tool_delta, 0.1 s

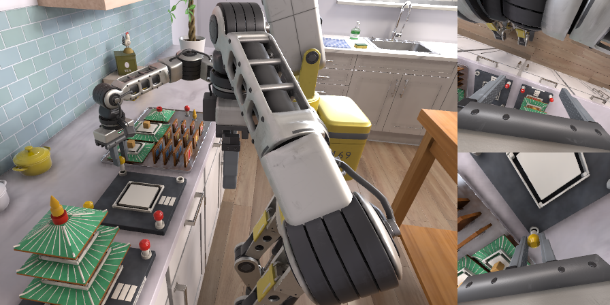R -314 528 743, 0 100 0, -47 0 -88, 23. L 13 283 410, 0 100 0, -2 0 -100, 110. Base. Camera 1516, 2 55 84, 100 -4 0

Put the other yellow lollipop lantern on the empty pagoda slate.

R499501502500500500498 B500500500
